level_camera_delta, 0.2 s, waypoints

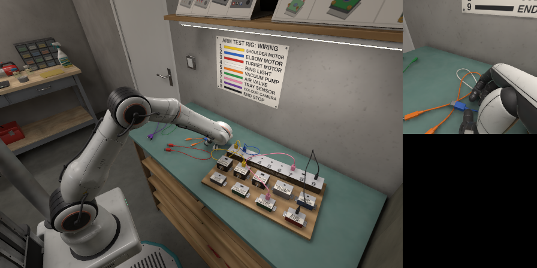R 2 718 890, -41 85 34, 58 -4 81, 9, tips 24 45 154, 25 88 156, 9 62 105, -14 57 94, -30 55 84. Base. Camera 731, -4 60 80, 100 7 0

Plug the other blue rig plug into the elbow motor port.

R493507504500500500501t500500500i500500500m500500500r500500500l500500500 B500500500
